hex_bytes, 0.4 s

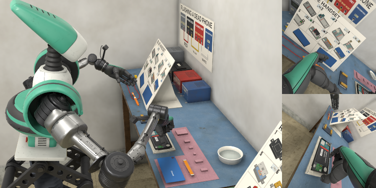R 67 794 1275, 19 98 4, 4 -5 100, 44, tips 15 6 125, 15 87 126, 6 44 73, -10 40 65, -21 39 59. L -101 700 1700, 52 42 -74, -69 -30 -66, 96, tips 15 12 123, 21 -106 124, 4 -106 125, -13 -107 122, -28 -104 102. Base. Camera 842, -2 42 91, 100 4 0

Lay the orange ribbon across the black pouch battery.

6FD61684887B85AB449227FD8127968027F17897F97FF80A8018018127FA801805800800800800800800000800800800800800800800800800800800800800800800800800800
